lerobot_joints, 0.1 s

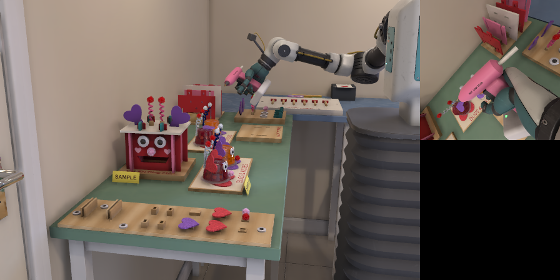R joints 9 64 107 64 -66 99, 516 -428 162, 41 70 -59, 48 -72 -51, 1, tips 15 19 124, 20 33 103, 5 37 103, -8 25 74, -17 24 82. Torso joints 360. Base. Camera 293 1202 434, 19 -95 -27, -98 -20 0
{"j1.pos": 8.8, "j2.pos": 63.6, "j3.pos": 106.6, "j4.pos": 63.7, "j5.pos": -65.7, "j6.pos": 98.8, "grip.pos": 1, "thumb_x.pos": 15.2, "thumb_y.pos": 18.8, "thumb_z.pos": 124.0, "index_x.pos": 19.8, "index_y.pos": 33.3, "index_z.pos": 102.8, "middle_x.pos": 5.2, "middle_y.pos": 36.5, "middle_z.pos": 102.9, "ring_x.pos": -8.2, "ring_y.pos": 25.2, "ring_z.pos": 74.4, "little_x.pos": -16.6, "little_y.pos": 24.5, "little_z.pos": 82.2, "t1.pos": 360.0, "forward.pos": 0.0, "left.pos": 0.0, "turn_left.pos": 0.0}

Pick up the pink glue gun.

{"j1.pos": 18.7, "j2.pos": 53.2, "j3.pos": 94.0, "j4.pos": 55.5, "j5.pos": -83.9, "j6.pos": 96.4, "grip.pos": 1, "thumb_x.pos": 15.0, "thumb_y.pos": 18.6, "thumb_z.pos": 123.3, "index_x.pos": 19.8, "index_y.pos": 33.2, "index_z.pos": 102.6, "middle_x.pos": 5.1, "middle_y.pos": 36.7, "middle_z.pos": 103.4, "ring_x.pos": -8.8, "ring_y.pos": 27.0, "ring_z.pos": 70.2, "little_x.pos": -11.2, "little_y.pos": 23.2, "little_z.pos": 77.4, "t1.pos": 360.0, "forward.pos": -0.1, "left.pos": 0.1, "turn_left.pos": 0.0}
